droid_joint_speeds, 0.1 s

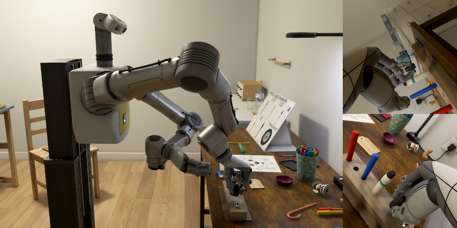R joints 100 59 -120 119 -143 38 -87, 547 -187 78, 0 0 -100, 94 34 0, 13, tips 16 34 134, 26 63 135, 7 63 136, -11 44 64. L joints 52 21 -106 122 -41 -87 15, 445 -85 117, 97 8 -21, -8 100 0, 32, tips 15 -27 134, 25 -74 136, 6 -74 135, -11 -75 131. Torso joints 674. Base. Camera 367 -1306 622, -4 97 -23, 100 4 -1

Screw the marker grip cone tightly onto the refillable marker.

[0.40, 0.12, -0.15, 0.08, 0.39, -0.12, -0.20, 1.00, 0.000, 0.000, 0.000, 0.000, 0.000, 0.000, 0.000, 0.000, 0.000, 0.000, 0.000, 0.000, 0.00, -0.01, 0.00, 0.00, 0.00, 0.00, 0.00, 0.69, 0.000, 0.000, 0.000, 0.000, 0.000, 0.000, 0.000, 0.000, 0.000, 0.000, 0.000, 0.000, 0.001, 0.000, 0.000, 0.00]
